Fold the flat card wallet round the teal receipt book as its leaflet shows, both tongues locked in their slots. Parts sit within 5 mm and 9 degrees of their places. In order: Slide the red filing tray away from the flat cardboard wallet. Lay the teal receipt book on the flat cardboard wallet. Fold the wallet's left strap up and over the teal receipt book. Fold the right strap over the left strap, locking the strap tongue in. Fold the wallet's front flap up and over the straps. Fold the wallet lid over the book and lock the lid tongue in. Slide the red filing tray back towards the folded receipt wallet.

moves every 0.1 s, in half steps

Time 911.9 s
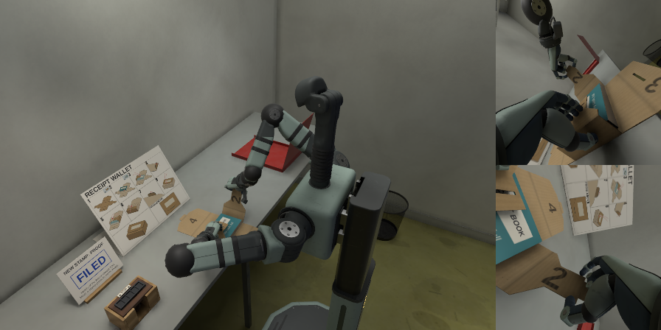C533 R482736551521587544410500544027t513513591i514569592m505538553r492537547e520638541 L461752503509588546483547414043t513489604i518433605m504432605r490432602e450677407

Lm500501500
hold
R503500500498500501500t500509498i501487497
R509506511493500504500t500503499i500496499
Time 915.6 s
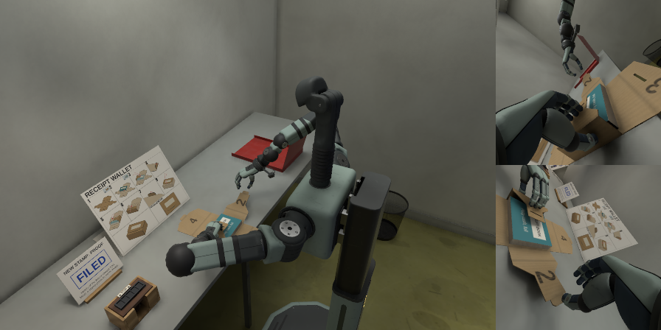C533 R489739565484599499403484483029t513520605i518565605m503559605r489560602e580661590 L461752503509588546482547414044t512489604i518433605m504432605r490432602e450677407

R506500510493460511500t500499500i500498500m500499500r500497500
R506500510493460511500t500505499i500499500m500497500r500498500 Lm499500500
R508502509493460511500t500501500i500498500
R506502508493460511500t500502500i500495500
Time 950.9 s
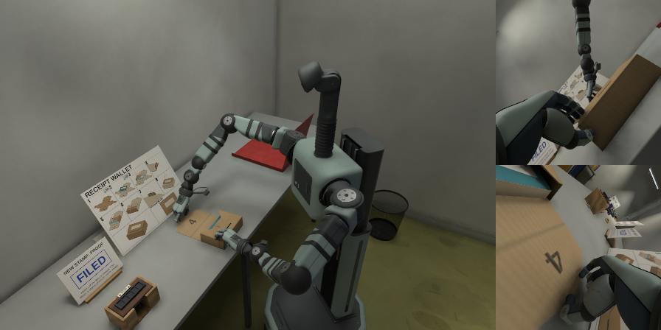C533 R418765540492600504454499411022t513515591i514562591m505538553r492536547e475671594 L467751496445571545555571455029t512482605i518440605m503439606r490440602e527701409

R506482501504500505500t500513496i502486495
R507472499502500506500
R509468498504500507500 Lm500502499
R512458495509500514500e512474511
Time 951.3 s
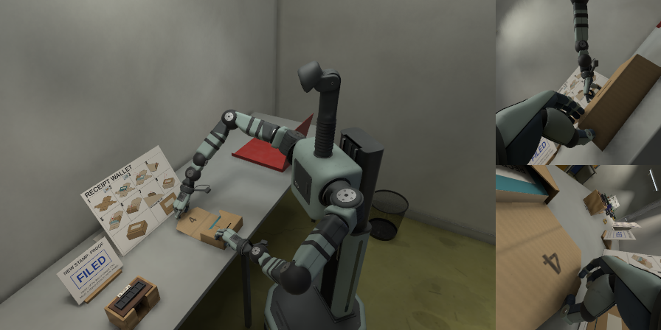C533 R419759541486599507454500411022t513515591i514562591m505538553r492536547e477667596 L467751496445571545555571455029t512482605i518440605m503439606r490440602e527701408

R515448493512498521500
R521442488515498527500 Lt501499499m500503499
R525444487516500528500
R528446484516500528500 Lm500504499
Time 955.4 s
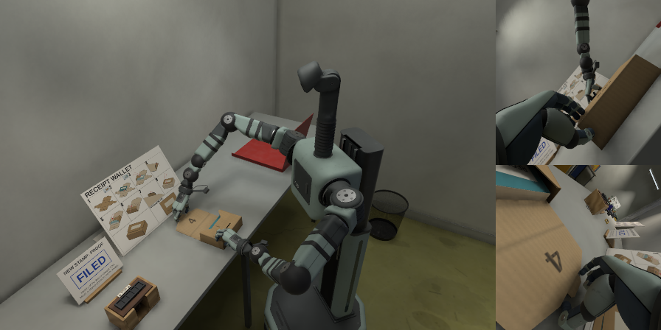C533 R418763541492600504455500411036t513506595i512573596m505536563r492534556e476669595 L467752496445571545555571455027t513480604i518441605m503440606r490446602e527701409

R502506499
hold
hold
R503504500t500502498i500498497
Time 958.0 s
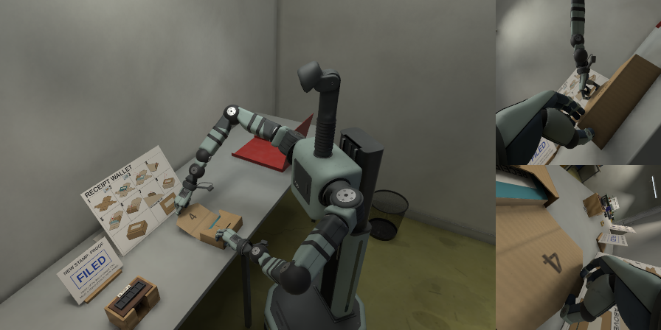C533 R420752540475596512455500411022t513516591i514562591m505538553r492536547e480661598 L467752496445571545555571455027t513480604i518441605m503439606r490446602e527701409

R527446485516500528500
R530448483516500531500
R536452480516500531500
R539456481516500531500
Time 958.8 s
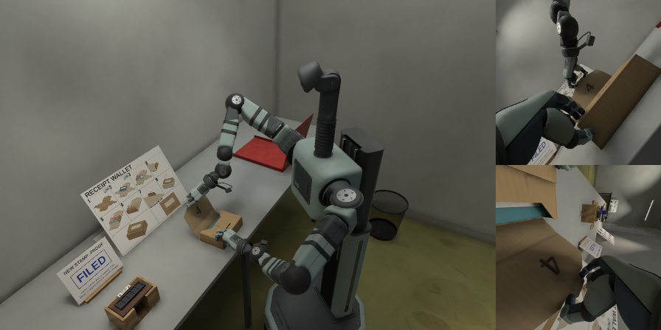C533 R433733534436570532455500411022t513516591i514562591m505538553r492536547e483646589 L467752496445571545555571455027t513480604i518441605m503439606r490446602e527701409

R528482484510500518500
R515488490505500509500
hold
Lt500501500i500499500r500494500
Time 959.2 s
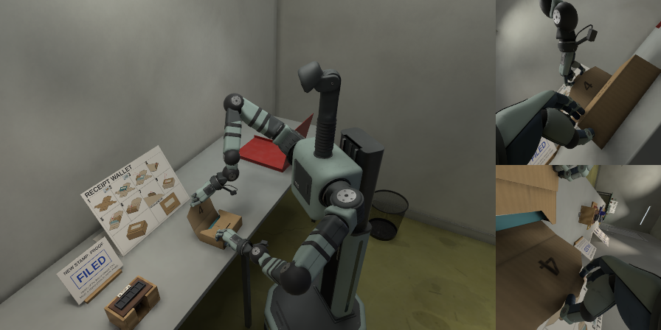C533 R437730532431563535455500411022t513516591i514562591m505538553r492536547e482643581 L467752496445571545555571455027t513480604i518441605m503439606r490446602e527701409

hold
hold
R503498500 Lm501501499
Lm501502499
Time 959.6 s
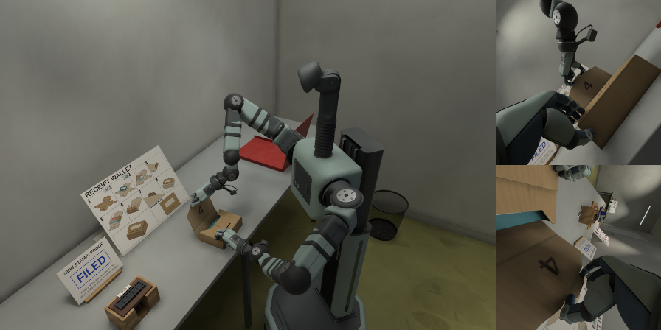C533 R436730532431563535455500411022t513516591i514562591m505538553r492536547e482643581 L467752496445571545555571455028t512481604i518440605m503439605r490440602e527701409

R498502504498500494500t501507498i501493498
R488508510493502485500t501500500i500499500
R480512514489502478500t500499500i500501500
R477512514487500475500e509526560
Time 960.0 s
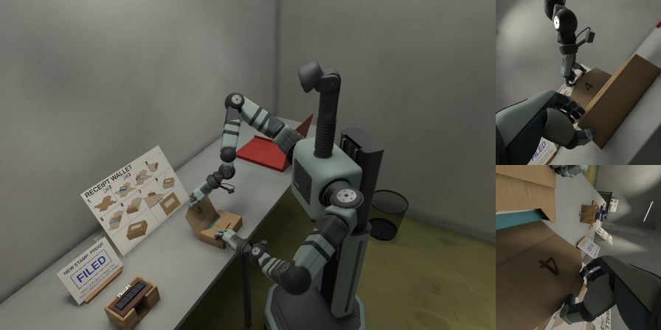C533 R434732533437571533454500411023t514515591i514564592m505538553r492536547e483644588 L467752496445571545555571455029t512481604i518440605m504439605r490440602e527701409

R479512512487498475500t499499500e508528553 Li499500500m500503500
R479514512485498473500t500498500i500500499e506526542
R481514511487500475500t498495500i499504500e505518527
R483512511486500477500t499491503i499509503m500499504r500499504e501516517
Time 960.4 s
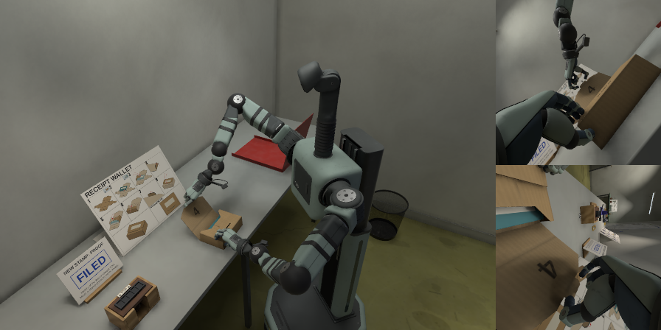C533 R430736535452584525455500411027t513512591i513565591m505538553r492536547e485649597 L467752496445571545555571455028t512481604i517440605m504440605r490440602e527701409

R486510509489500481500t499492505i499510506m500500505e500512513
R493506504493500488500t501495504m500500505r500499505e497510505 Li501500500m500503499
R498502501498500494500i500502502m500500505r500499504
Rm500499504r500499504
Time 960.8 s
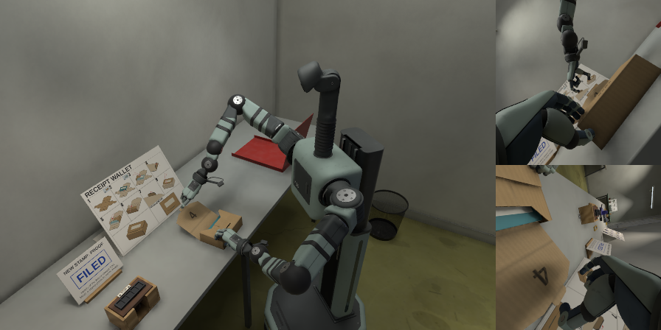C533 R428738536461590520455500411039t513504596i512575597m505537559r492534553e485651599 L467752496445571545555571455028t512481604i518440605m504440605r490440602e527701409

Rt500500501 Lm500503499
Rm500500502
hold
hold
Rt500498502i501502503m500500504r500500501
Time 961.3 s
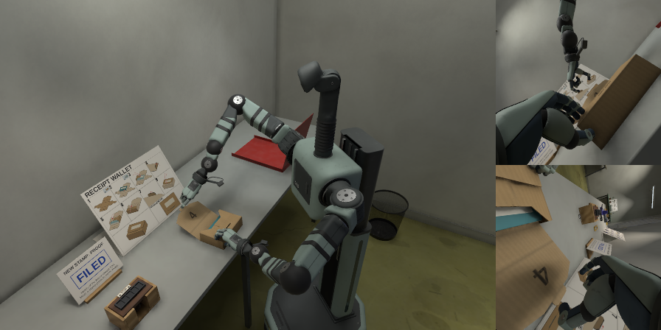C533 R428738536461590520455500411039t513504597i512575597m505537563r492534555e485651599 L467752496445571545555571455028t512481604i518440605m504440605r490440602e527701409

Rt500494506i502507507m499503519r500498513 Lm499504500
Rt501489507i504510507m498522536r499508534
Rt502489504i504510503m498542535r498541544 L502500499
Rt500492501i503505501m499548521r498553531
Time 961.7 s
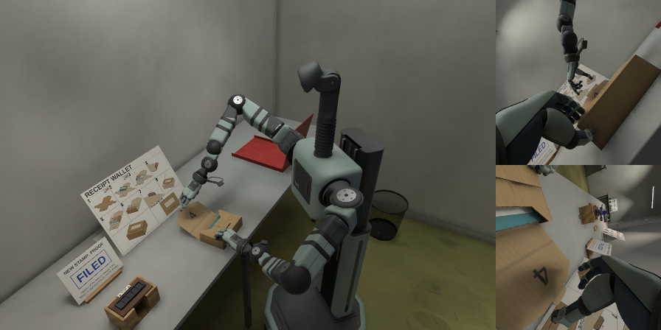C533 R428738536461590520455500411066t514493604i516586604m503556599r490543592e485651599 L467752496445571545554571455028t512481604i518440605m503440606r490440602e527701409

Ri502503500m500527506r499542511
Rm500515500r500522500 Lm501503499
Rr500510498
R500498500497504497500t499502501i500498501m500497500r500500499
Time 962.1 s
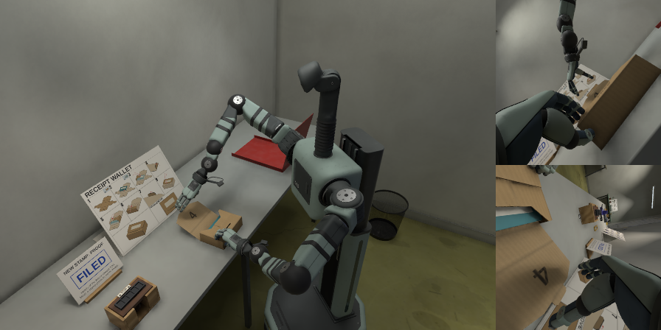C533 R428738536461590520455500411081t513490603i518589604m503588605r490588603e485651599 L467752496445571545555571455028t513481604i518440605m503441606r490440602e527701409

R493490504490514488500t499505501i500495501m500491500r500493499
R487484506484526477500t500508501i500492501m500488500r500490500 Lm500503499
R485484507483534473500t500510501i500490500m500489500r500490500
R487486506487536475500t500509500i500490500m500489500r500490500
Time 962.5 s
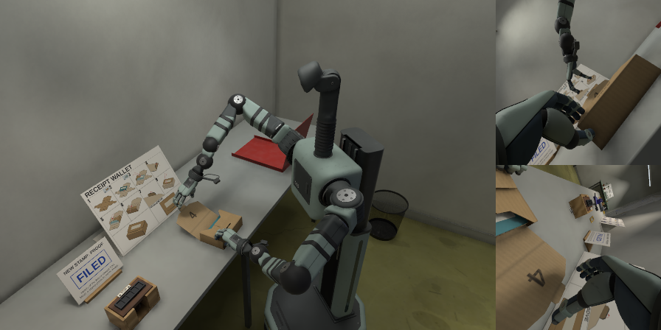C533 R426736537477596516440499420068t513497605i518580605m503576605r490578602e485650598 L467751496445571545555571455028t513481604i518440605m503441605r490440602e527701409

R487490506489538478500t500507499i500490500m500489500r500489500
R488494505490540479500t500506499i500490500m500489500r500489500 Lm500502499
R490496503492542481500t500508500i500489500m500489500r500489500
R490498503495542481500t500510500i500489500m500495500r500489500
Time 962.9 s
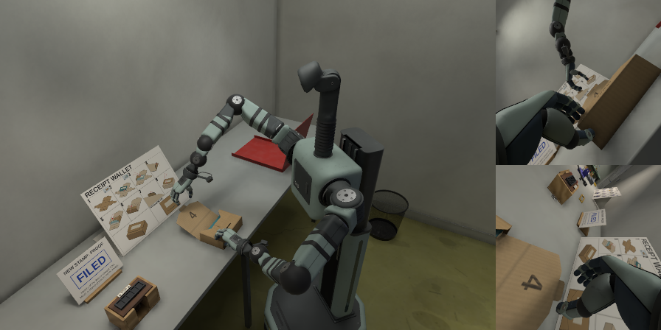C533 R423735538497599513420506441045t513507605i518567605m503562605r490564602e483649594 L467752496445571545555571455028t513481604i518440605m503440605r490440602e527701409

R491500502496540483500t500511500i500489500m500495500r500495500
R491500502496540483500t500510500i500495500m500496500r500496500
R491500502497542484500t500504500i500499500m500499500
R493502504497542484500t500504499i500496499m500497499r500498500
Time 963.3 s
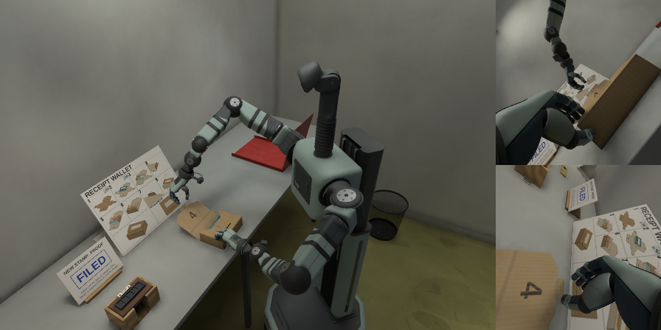C533 R422735539514599509407516467027t513518605i518558605m503557605r490557602e480648587 L467752496445571545555570455028t513481604i518440605m503440605r490440602e527701409

R493502504497540484500t500502500i500498500m500499500
R493504504497540484500t500504500
R491504502498540486500t500505499i500498500m500499500e483518467
R493506504498540486500t500501500i500499500m501500500
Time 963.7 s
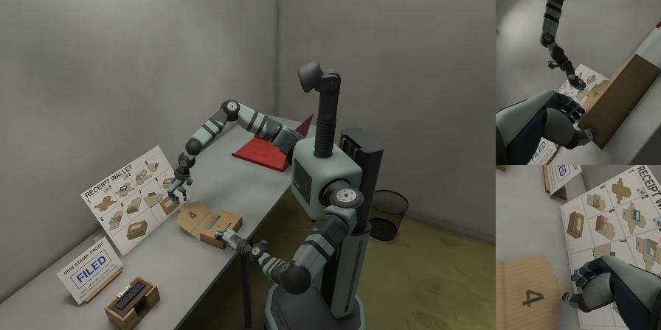C533 R420736539527596501404527496021t513522604i518556605m503555605r490556602e478650580 L467752496445571545555571455028t513481604i518440605m503440605r490440602e527701409

R494510502498538486500t500501500m500501500
R495514504498538488500i500501500m500501500
R497520503499538490500 Lm500502500
R498526501499536493500
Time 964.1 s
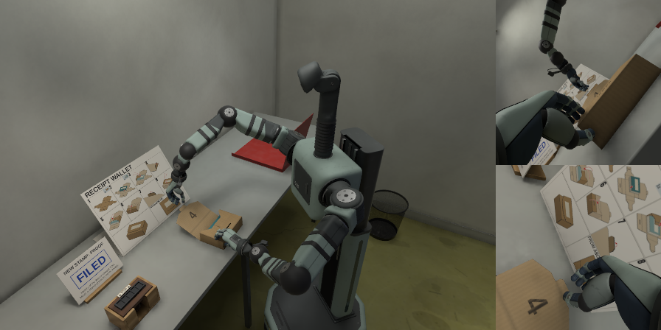C533 R419739540535593491410536523020t513523604i518555605m503556605r490556602e475654574 L467752496445571545555571455028t513481604i518440605m503440605r490440602e527701408

R499532498499534496500
R500532500499528498500
R502522499500518500500
R503510500500510500500
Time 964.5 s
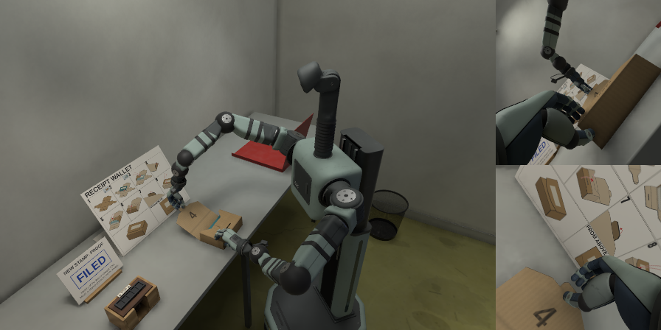C533 R418745539534592483417538541020t513523604i518556605m503556605r490556602e472658571 L467752496445571545555571455028t513481604i518440605m503440605r490440602e527701408

hold
R503500500
hold
hold
R512506493500500503500
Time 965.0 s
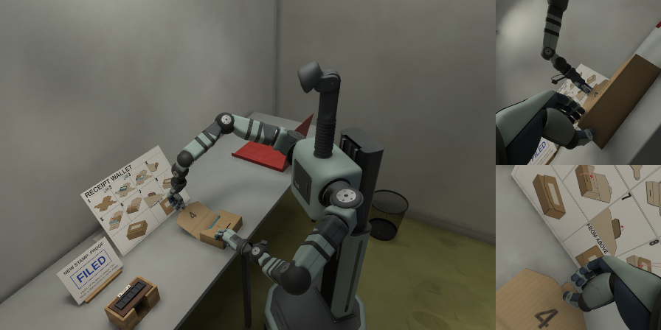C533 R418746539534592482418538542020t513523604i518556605m503556605r490556602e472659571 L467752496445571545555571455028t513481604i518440605m503440605r490440602e527701408

R521516488502500506500
R512532493507502512500
R502544499511502519500
R498548501512500524500
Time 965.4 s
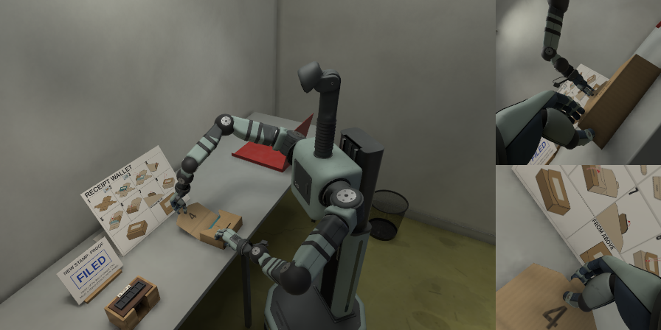C533 R420752538526596487415529544020t513523604i518556605m503556605r490556602e472661570 L467751496445571545555571455028t513481604i518440605m503440605r490440602e527701408

R501544502512500524500
R504534499513500528500
R507522496516500531500
R513510494518500534500
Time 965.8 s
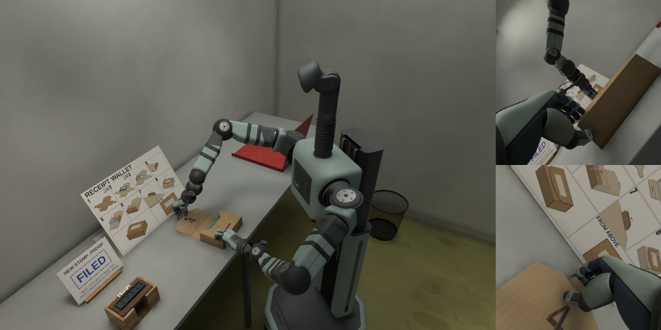C533 R419760538506600496412507546020t513524604i518556605m503557605r490557603e470664566 L467752496445571545555571455028t513481604i518440605m503440605r490440602e527701408

R518502490517500533500i500499500m500499500
R524498488515500527500t500498501r500498499
R527496485508500516500i500498500
R524500488499500496500t500497501
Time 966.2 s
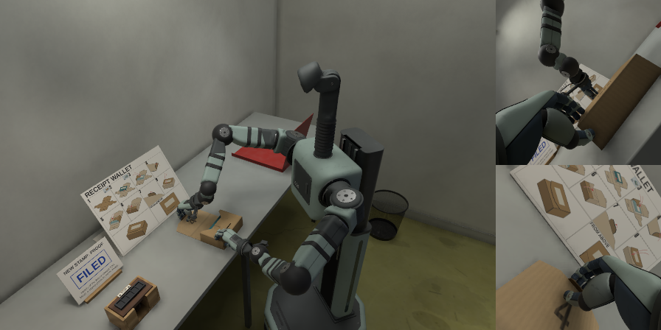C533 R423760536487599506412486546021t513524605i518557606m503557606r490556602e470665557 L467752496445571545555571455028t513481604i518440605m503441605r490440602e527701408

R516502494490500479500t500498500m500498499
R507500499490500482500m500497499
R501498502495500491500t500501500r500501500
R488496507494500487500t500501500
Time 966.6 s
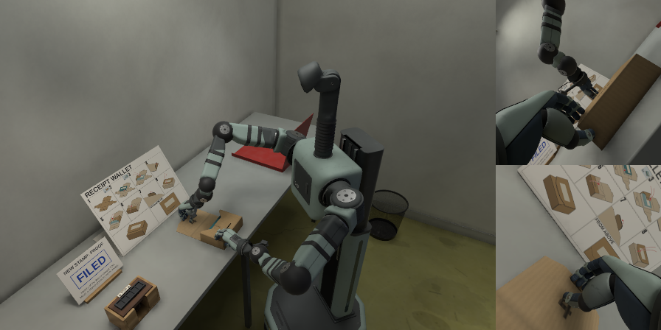C533 R425761535498600501411498546020t512522605i518555606m503555605r490556602e470664561 L467751496445571545555571455028t512481604i518440605m503441605r490440602e527701408

R473492515489500478500i500501500
R471492519485500473500
R477496516485500473500m500501501
R482498513485500473500
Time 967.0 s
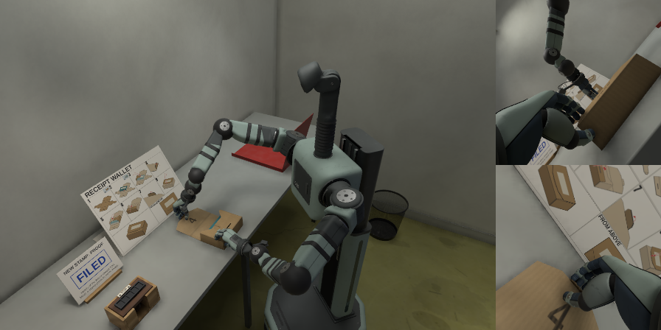C533 R420759538516598492413518545020t513523605i518556606m503555605r490557602e471664568 L467752496445571545555571455028t512481604i518440605m503441605r490440602e527701408

R486498509485500473500m500501500
R492498506487500475500 Lm501501500
R495498504488500479500
R498498501491500486500
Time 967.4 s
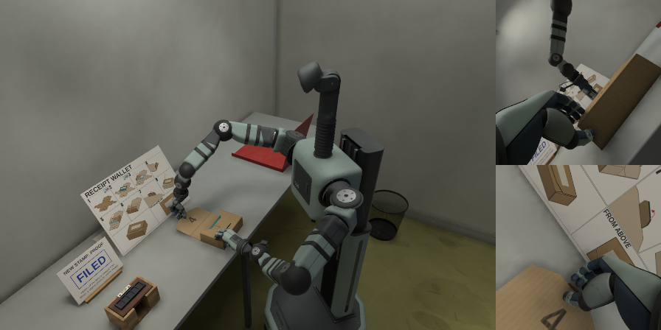C533 R418759539534593482418538542020t513523605i518556606m503556605r490557602e470666569 L467752496445571545555571455028t513481604i518440605m504441605r490440602e527701408

R501500502495500491500
hold
Lm500501500
Lt500499501
Lm499501501
hold
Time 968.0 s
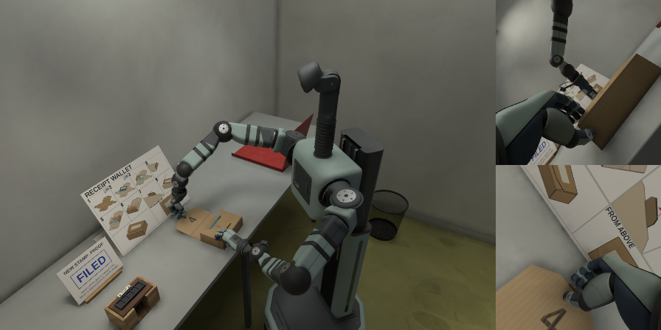C533 R418759539537591481419542542020t513523605i518556606m503556605r490557602e470667569 L467751496445571545555571455028t513481605i518440605m504441605r490440602e527701408

hold
hold
R501500502 Lt500500499m500500499
hold
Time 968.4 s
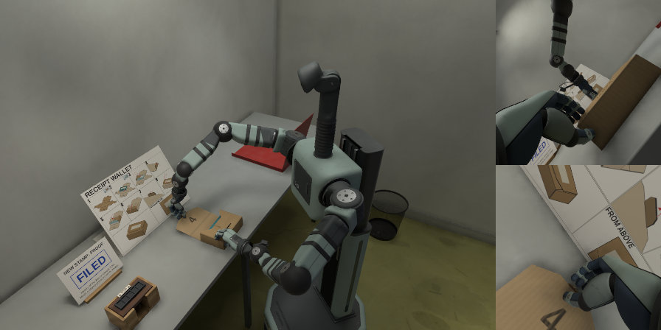C533 R418759539537591481419542542020t513523605i518556606m503556605r490557602e470667569 L467751496445571545555571455028t512481605i518440605m503441606r490440602e527701408

hold
R501498502
hold
R513498497t500497500i500503500m500503500r500503500 Lt500499500
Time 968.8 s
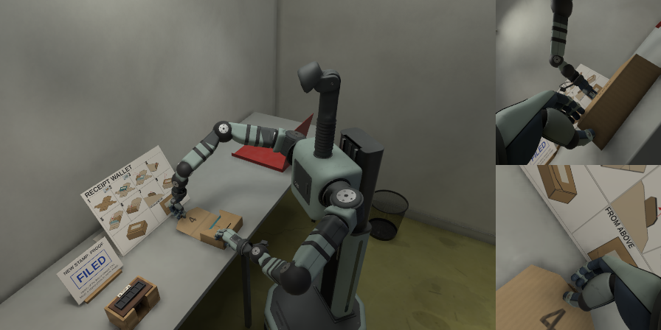C533 R418759539537591481419542542021t513523605i518556606m503556605r490557602e470667569 L467752496445571545555571455029t512481604i518440605m503440605r490440602e527701408

R532496489t500493500i500506500m500507500r500506500
R543484483t500490500i500509500m500509500r500509500e504488517
R537466482t500489500i500510500m500511500r500510500
R531452484t500489500i500511500m500511500r500511500
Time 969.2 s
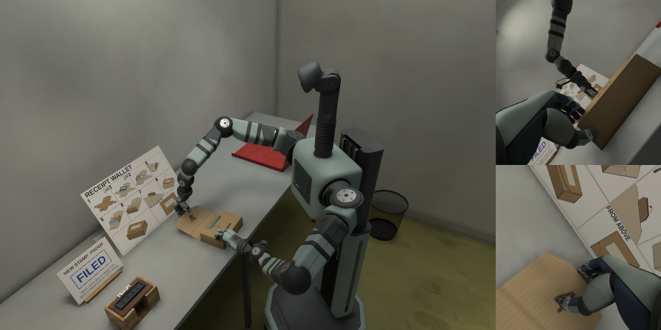C533 R425755536537591481419542542043t512512605i518567606m503567605r490567602e471664572 L467752496445571545555571455029t512481604i518440605m503440605r490440602e527701408

R531444484501498502500t500489500i500511500m500511500r500511500
R536440483501496504500t500489500i500511500m500511500r500511500
R541438481501494504500t500491499i500510499m500508500r500508500 Lm500501501
R547440479501490504500i500507499m500505500 Lt501499500
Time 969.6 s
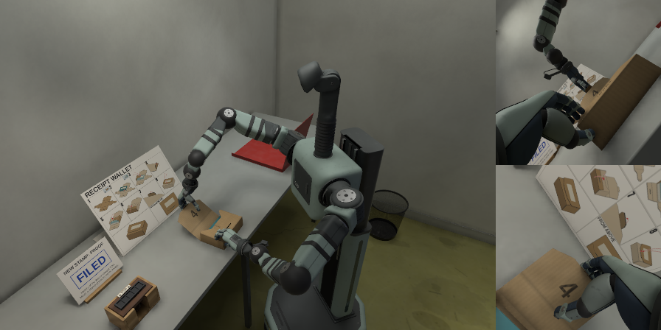C533 R433742532535592483417539539069t512500604i518582605m503580605r489580602e474655575 L467752496445571545555571455028t512481604i518440605m503440605r490440602e527701408

R550444476504488505500t500497500r500502500
R556450474504488507500
R562458471505486509500i500499500 Lt500499500
R567468470503486510500i500498501 Lm500501500
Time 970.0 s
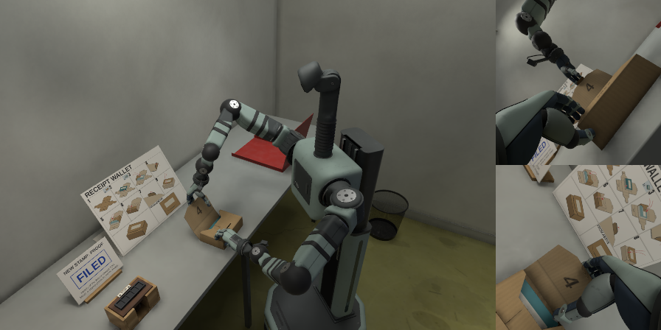C533 R445732527530595489411532532073t512497605i518585604m503581605r489581602e479646575 L467751496445571545555571455028t513481604i518440605m503440606r490440602e527701408

R568474469503484510500i500497501
R571482469503482510500i500496501
R572490468503482510500 Lm500501499
R572502468502482512500i500497501e517470457 L503500500
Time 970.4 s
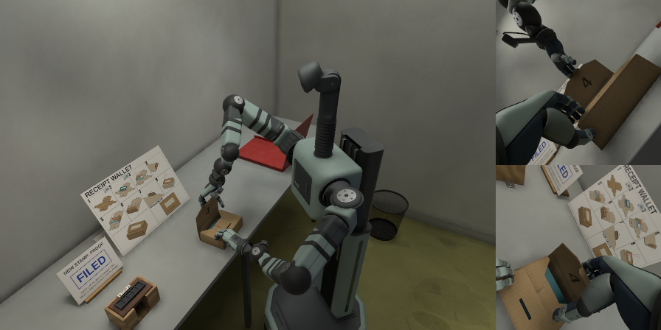C533 R459729520523597495405524521071t512497605i518582605m503581605r489581602e482640572 L467752496445571545555571455028t513481604i518440605m503440605r490440602e527701408

R572514471502480514500i500497501 L504500499
R569526473503480516500 L507500499
R560536476502480514500 L509500498
R549544480500482513500i500497500 L507500496t499500500
